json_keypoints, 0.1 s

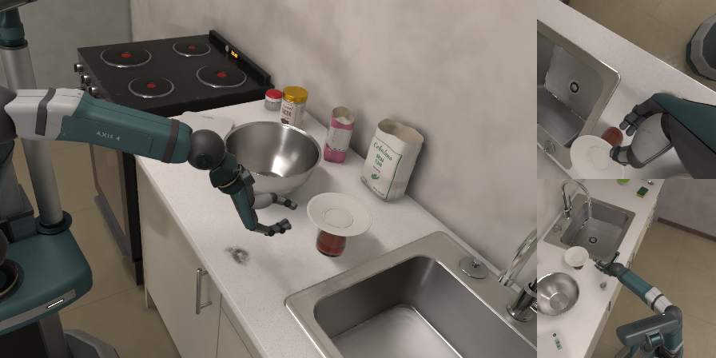R 393 545 145, 35 91 -24, 9 -29 -95, 30, tips 15 24 124, 21 69 126, 4 69 125. Camera 919 13 797, -60 53 -60, 59 80 11
{"arm": {"points": [351.2, 435.9, 173.9, 390.6, 551.8, 168.4, 395.0, 537.4, 120.9], "thumb": [15.1, 24.4, 124.4], "index": [21.1, 69.4, 125.6], "middle": [4.2, 69.0, 125.4]}}

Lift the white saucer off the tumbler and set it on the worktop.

{"arm": {"points": [349.3, 450.3, 161.9, 395.6, 563.8, 158.9, 397.1, 550.8, 110.5], "thumb": [15.2, 24.5, 124.4], "index": [21.1, 69.5, 125.6], "middle": [4.2, 69.2, 125.5]}}
